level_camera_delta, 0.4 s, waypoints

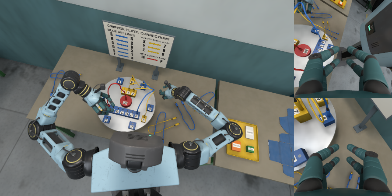R 185 995 509, -34 81 47, 69 -12 71, 17, tips 19 -17 131, 19 17 131, -19 17 131, -19 -17 131. L -132 778 291, 66 69 -30, 1 -40 -92, 17, tips 19 17 131, 19 -16 131, -19 -16 131, -19 17 131. Base. Camera 1939, 6 91 41, 100 -7 0

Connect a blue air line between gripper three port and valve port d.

R504499498500500501501i500500500m500501500r500500500 L505499497500500501500i500500500 B427438438
